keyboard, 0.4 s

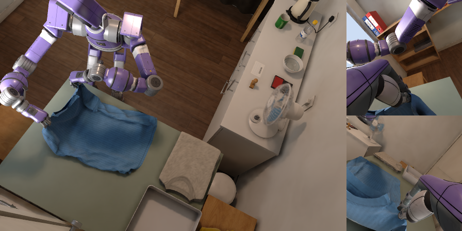R -412 1421 538, 24 96 -11, 87 -26 -43, 0, tips 14 39 125, 22 49 125, 6 50 127, -12 47 122. L -295 1420 778, -12 99 2, 99 12 -11, 0, tips 16 -41 125, 21 -51 126, 5 -51 126, -13 -47 122. Base. Camera 2426, 15 91 40, 99 -16 0

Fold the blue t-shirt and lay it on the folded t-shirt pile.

R> a23 f29 w10 k1 l1 L> a23 f29 w11 e2 l2
